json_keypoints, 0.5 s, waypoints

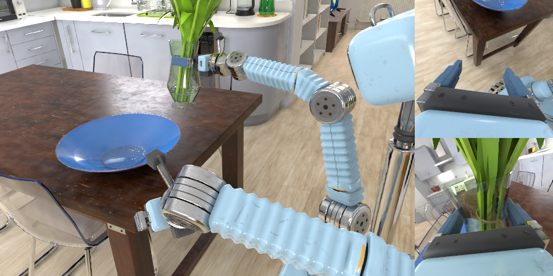R 667 -350 304, 99 -12 -3, -12 -98 -16, 91. L 355 257 186, 58 -45 -68, -62 -79 -1, 94. Camera 27 675 625, 43 -77 -47, -89 -46 -5
{"right": {"points": [547.6, -336.3, 307.7, 673.4, -296.0, 313.3, 660.0, -404.9, 295.7]}, "left": {"points": [284.8, 311.5, 266.9, 319.7, 212.5, 185.5, 389.9, 302.4, 186.1]}}

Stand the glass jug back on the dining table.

{"right": {"points": [538.7, -398.0, 266.4, 667.3, -377.4, 266.9, 643.2, -475.6, 263.4]}, "left": {"points": [284.2, 311.1, 267.1, 319.3, 212.1, 185.7, 389.4, 302.0, 186.5]}}
